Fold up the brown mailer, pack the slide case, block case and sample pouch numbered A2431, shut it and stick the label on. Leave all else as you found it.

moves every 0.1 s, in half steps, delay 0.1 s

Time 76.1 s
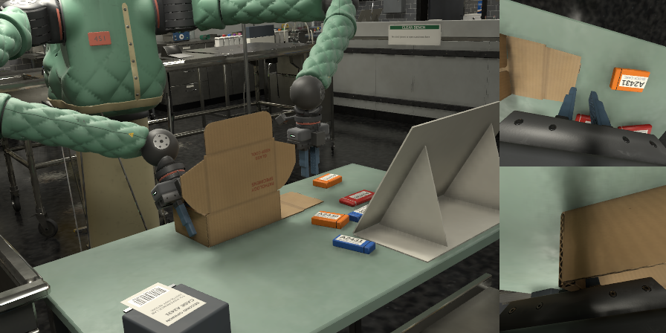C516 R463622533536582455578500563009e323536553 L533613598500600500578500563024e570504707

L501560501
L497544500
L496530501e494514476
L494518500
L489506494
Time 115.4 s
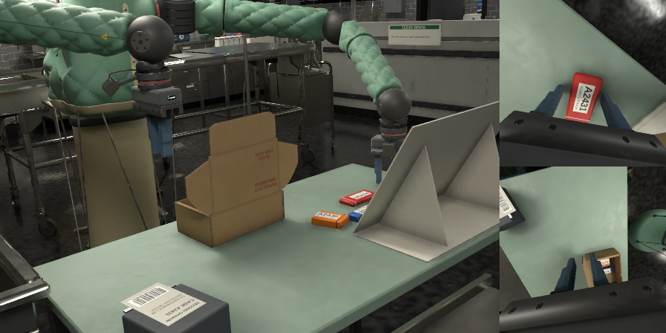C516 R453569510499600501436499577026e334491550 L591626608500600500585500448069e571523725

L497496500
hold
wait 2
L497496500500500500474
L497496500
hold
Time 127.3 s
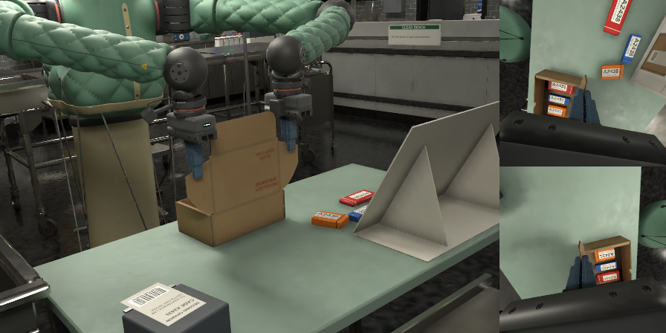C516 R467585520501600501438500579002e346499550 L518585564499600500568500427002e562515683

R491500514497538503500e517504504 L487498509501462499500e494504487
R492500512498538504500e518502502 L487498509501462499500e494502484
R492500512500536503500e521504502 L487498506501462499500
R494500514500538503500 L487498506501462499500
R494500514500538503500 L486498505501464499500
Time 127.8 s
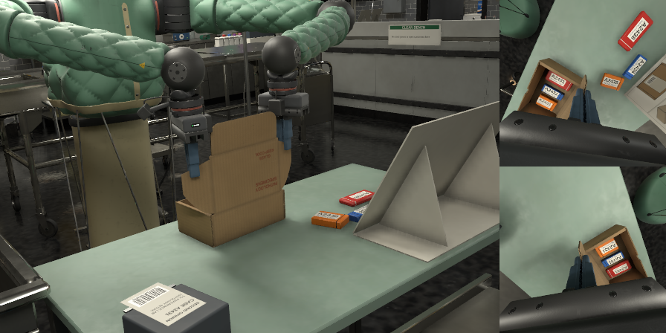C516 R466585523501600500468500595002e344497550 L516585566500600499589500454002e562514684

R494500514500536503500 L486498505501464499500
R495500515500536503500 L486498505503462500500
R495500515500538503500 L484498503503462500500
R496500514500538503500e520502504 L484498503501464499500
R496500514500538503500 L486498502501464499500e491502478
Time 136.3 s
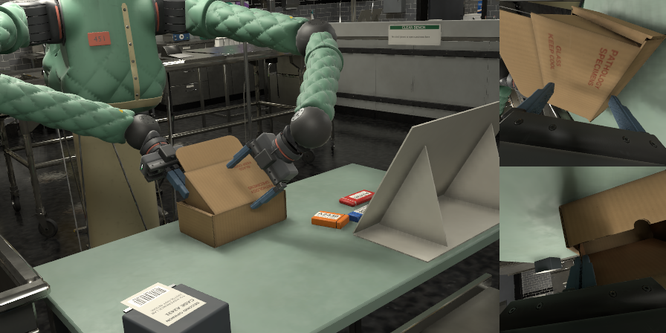C516 R459603545554556437578495562002e318519550 L489601548428564525545572447101e545527655

hold
hold
R500498500500502500540 L497496503
R500498500500502500540
R500498500500502500540
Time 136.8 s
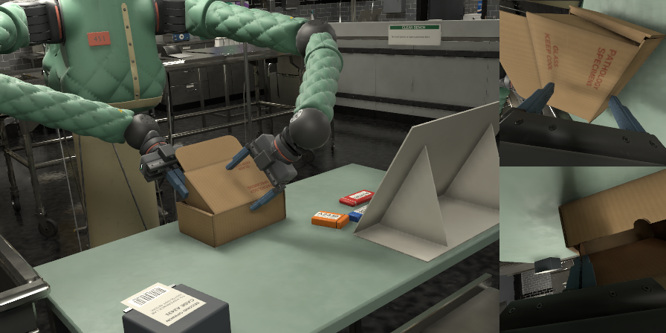C516 R459603545554556437578495563003e318519550 L488602548428565525545571447101e545528655

R499498501500500500540
R497496503500500500527
hold
hold
R499498501
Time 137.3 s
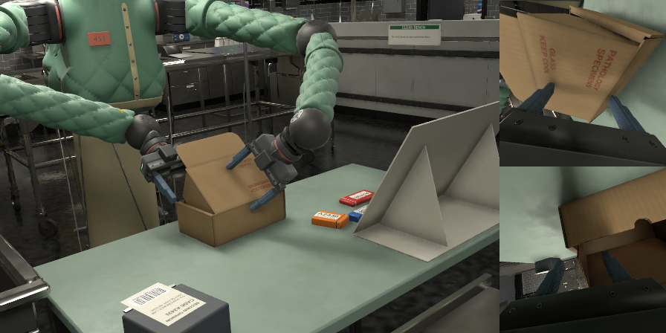C516 R459603545554556437578495562070e319519550 L488602548428564525545572447101e545528656

R487486515e500496500
R467466538e483484499
R449450554e467476500
R435444559498498504500e457468501
R432438556497496506500e453460502
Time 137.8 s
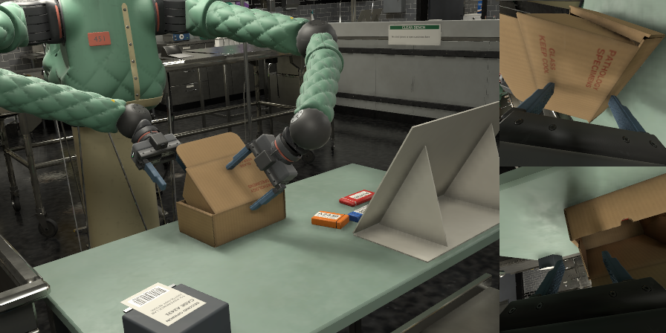C516 R451595553554556437578495562070e314515550 L488602548428564525545572447101e545528656

R438438556498496507500e460462504
R472438555497496506500e494464500
R530446548498498504500e554476494
R576452545e593480489
R593454543e609484493
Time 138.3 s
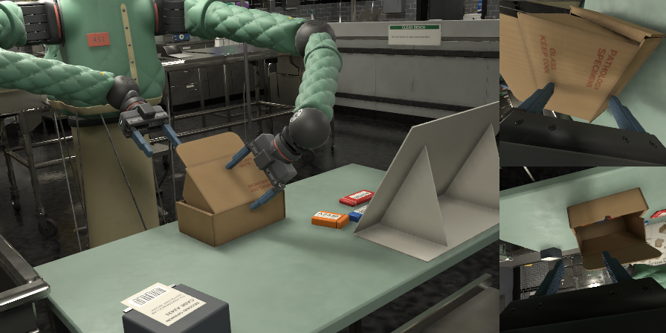C516 R447580567553557437576500565070e310505550 L488601548428564525545572447101e545528656

R584462540e598488498
R566466532e579490501
R543476523e554500503
R518486511e525500501
Re501502499
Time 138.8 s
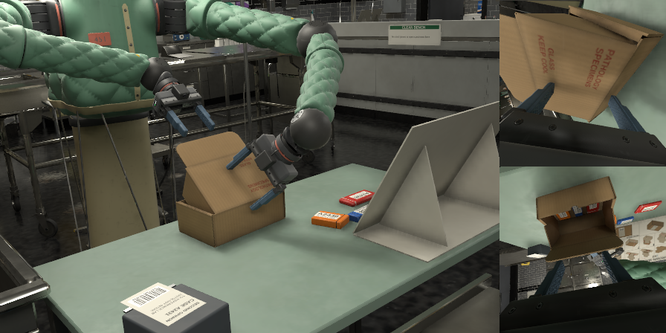C516 R466572575553557437576501565070e333501549 L488602548427564525545572447101e545528655

hold
hold
hold
R511502485500498500500
R521508473500494500500
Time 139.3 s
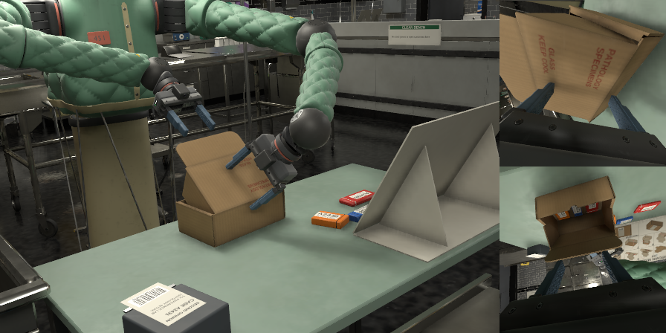C516 R466572575553557438576500565070e334501549 L488602548427564525545572447101e544528655

R518510473
R511510482
R505512493e508514500
R500514500e508510500
R497516503
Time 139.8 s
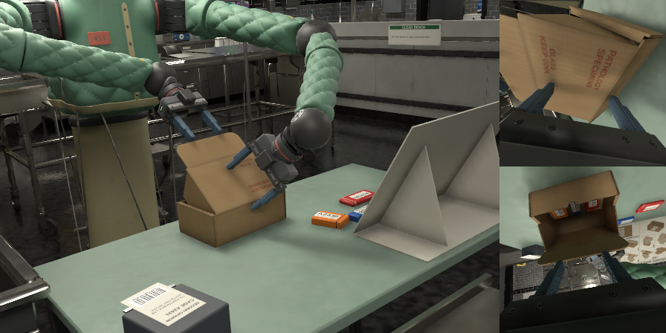C516 R470575570554557439575500567070e334502549 L489602548428564525545572447102e544528655

R497522503
R493532507
R490538509
R491538508e500530500
R493536504e504526502
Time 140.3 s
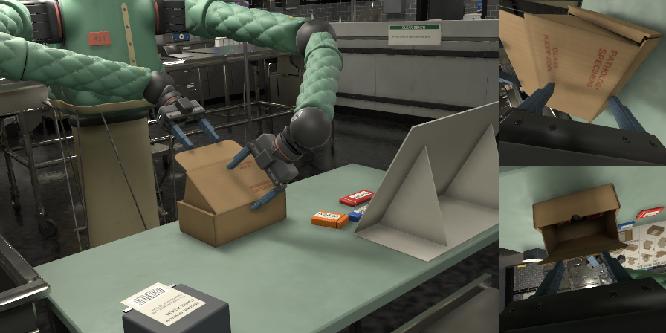C516 R467582572554557439575500567070e334507549 L489602548428565524546571446102e544527655

R497538500e504530502
R500542497e508534503
R506544492e508536503
R509546489e511534503
R512544484e514530504
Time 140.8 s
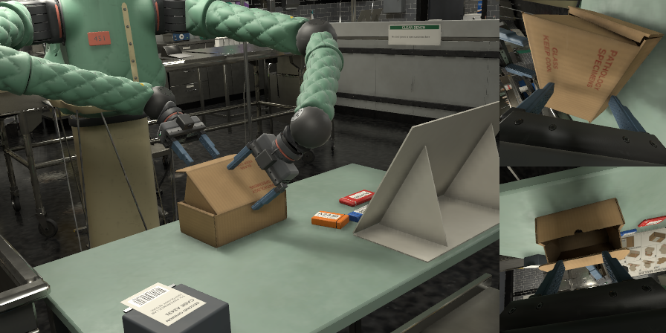C516 R467592572554558439574500567070e334513550 L489602548428565524546570446102e545527655

R515538481e515532505
R515530481e511526503
R515522481e514518504
R514516482e514516504
R511514488e514514504
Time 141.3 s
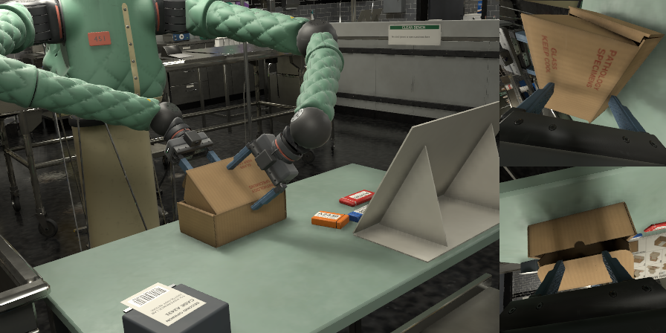C516 R471601568555557439574500567070e337519550 L489602548428565525546571446102e545527656

R506508492e510508502 L491500505497500497500
R503502494 L490500507490498492500
L490502507489498491500
R501498499 L491502508489498491500
L491504505488498489500
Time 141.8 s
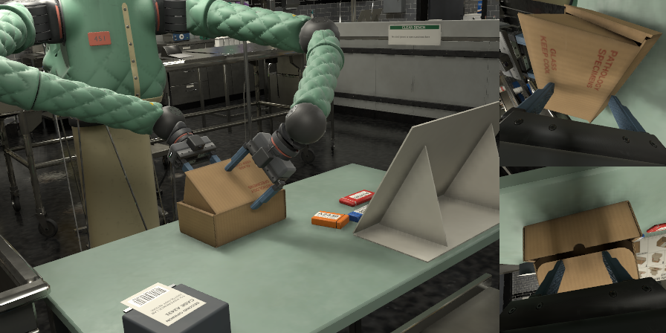C516 R473603566555557439574500567070e339520551 L488602549431570519550565442101e547526658

L491504505486498488500
L491506505488500487500
R497498500 L491506508488500487500
R490494509 L491506508485500487500
R481488520 L491508508485500487500e503490503
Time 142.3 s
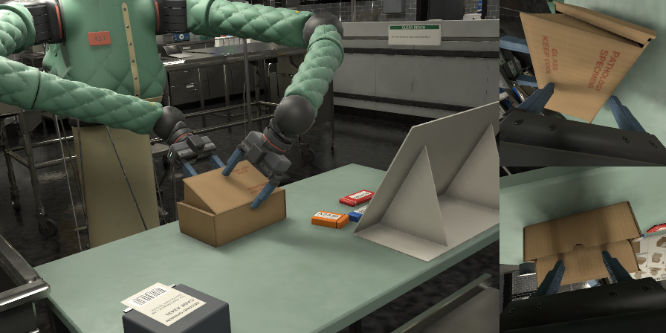C516 R473603566555558439574500567070e339520551 L487604550439578510557553436101e550523662

R476486524 L491508508484500485500
R472484523e489500499 L494506505484500485500
R466482504e476490497 L493508504482500484500
R458480481e458482495 L493510504480500481500
R452482471e448482496 L493510504478502479500
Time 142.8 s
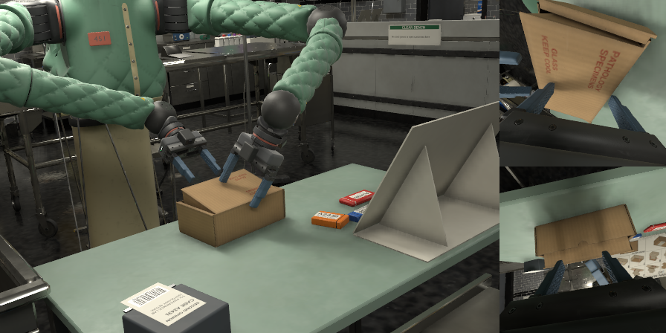C516 R466600569554557439575500567070e334519550 L486607551451587496563532429101e553518666

R452480468e446482497 L496508504480500481500
R453478469e448482499 L496506504484500485500
R457480474e452486500 L496504504489500491500
R473488482e472494501 L497502503
Re494496500
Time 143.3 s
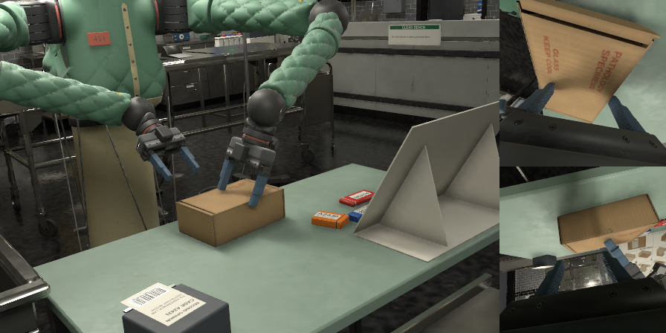C516 R455596562555557439574500567070e319513550 L485609552462591484566514426101e556514669

hold
hold
L499498501499500499500
hold
hold
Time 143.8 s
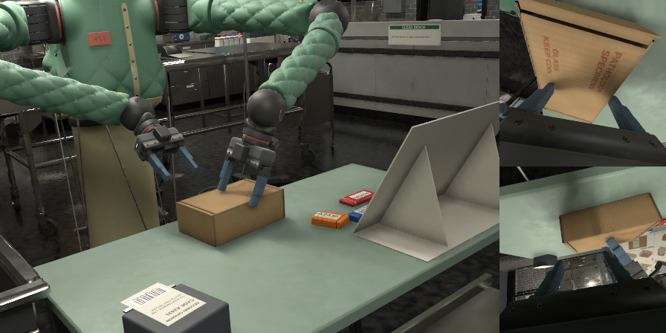C516 R454595561554557439575500567070e318512550 L485609552462591483566513426101e556514669

hold
hold
R496496501
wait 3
R496500466490496509460 L503466500500500497500
R495502429482492522500e514464498 L513438502502498496500
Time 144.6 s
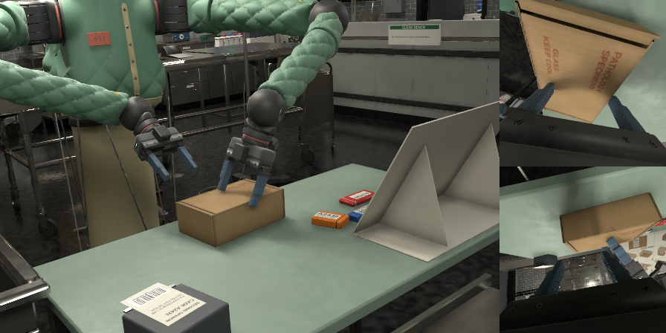C516 R454595561554557439575500567070e318512550 L485609552463591483566513426101e556514670

R493502415479490527500e521450497 L532440520504498486500e500488497
R493500412476490527500e527452497 L552462542508500476500e507454507
R493500409475490528500e533456500 L562478554510500472500e508444509
R492500410476490530500e533460500 L564488556510502469500e503458506
R492500410476490530500e523488501 L557498551510502472500e504474507
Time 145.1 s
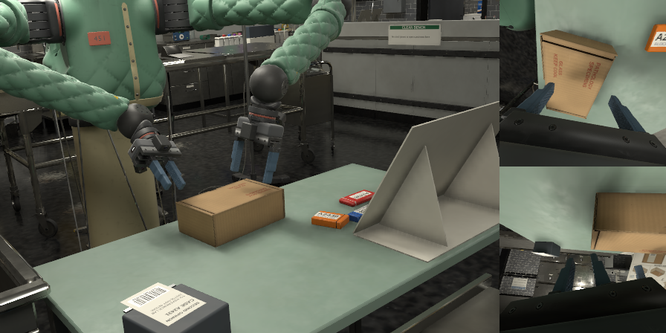C516 R452596541548557433566527570030e322500549 L494598557474596486568508427101e559502675

R492500410477490529500e510508499 L545496538508502479500
R492504410479490527500e507522499 L523498522506500486500
R493500409476490527500e510522499
R492502410475490528500e510534499 L497498503
R493498412476490527500e513530499
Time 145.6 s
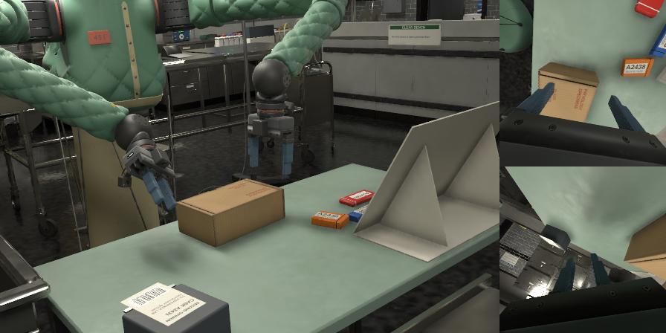C516 R451598514539553425545560566030e323499549 L506598566493599493568500426101e560496678

R493498415476490527500e521518500
R496498415476490527500e524528500 Le494512484
R494500413476490527500e527530500
R493498412476490527500
R494500413476490527500e528536501 Le492512483
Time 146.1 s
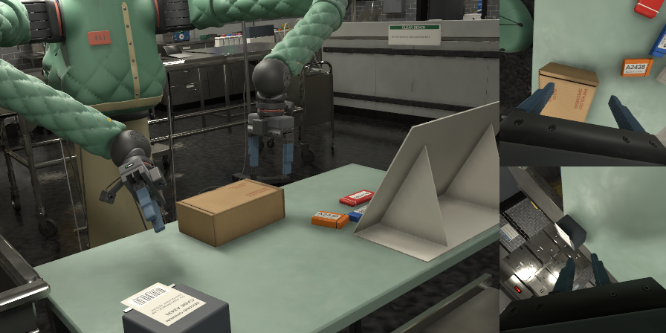C516 R449598489533545417519583553030e325503549 L506597566493599493568500426101e560497678

R496498412476490527500e528542501
R495510411479492527500e532556503
R500514408479492524500
R505528428487494515500
R510536451
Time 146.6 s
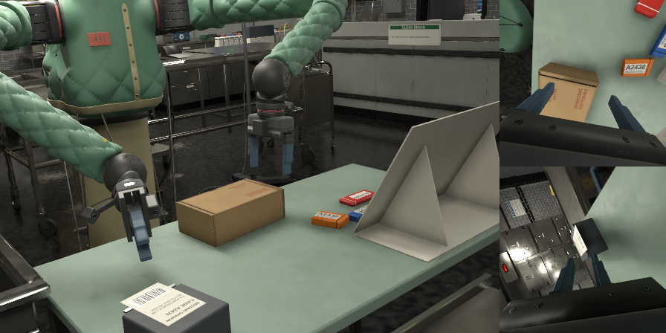C516 R449600467530537412495593537030e331511549 L506598566493599493568500426101e560497678

R505526476499500501500
R500506494
hold
hold
hold
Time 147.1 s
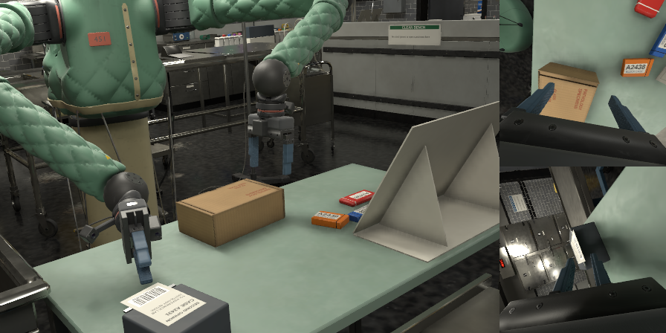C516 R450606457530534411489594532030e335516550 L506598566493599493568500426101e561497678

hold
hold
L500498500
L499498501
hold
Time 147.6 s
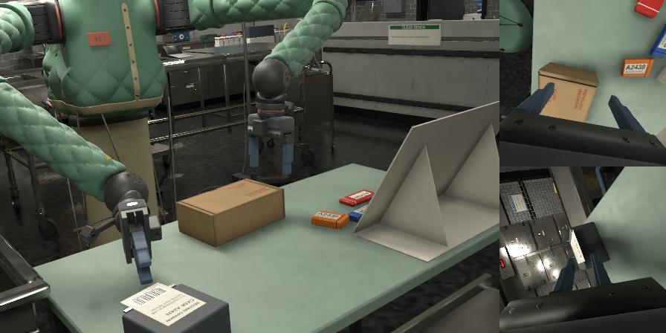C516 R450606457530534411489594532030e336516550 L506598566493599493568500426101e560497678

hold
hold
R506504473 L497496500500500500460
R514512447e562536512 L497496500500500500460
R515508448 L499498501500500500460
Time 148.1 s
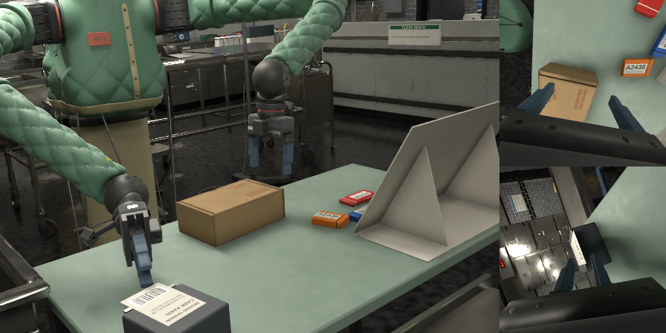C516 R451607453530534411489594533030e337517550 L506598566493599493568500426101e560497678

R513498461 L499498501500500500460
R504496480 L497496503500500500460
L496494501500500500469
hold
hold
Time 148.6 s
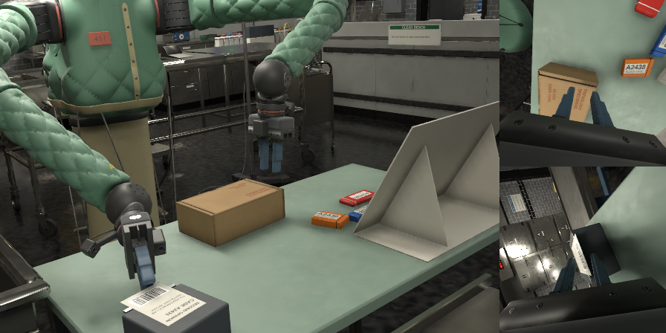C516 R453608446530534411489594533030e344520551 L506598566492599493568500426030e560497678

L499498501
R499498501
hold
hold
hold
hold
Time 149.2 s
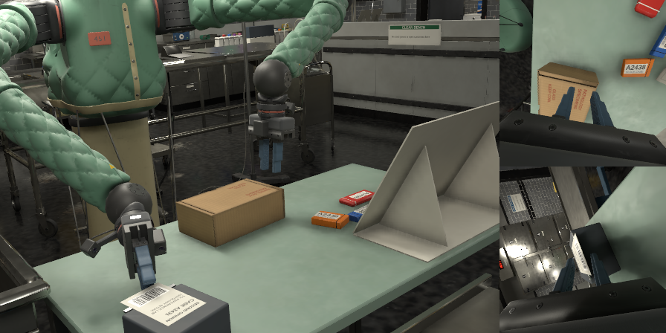C516 R454608446530534411489594533030e344520551 L506598566492599493568500426030e560497678

hold
R496496501 L497496503
hold
hold
L496496501
hold
R496498501500500500470
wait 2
R497496503
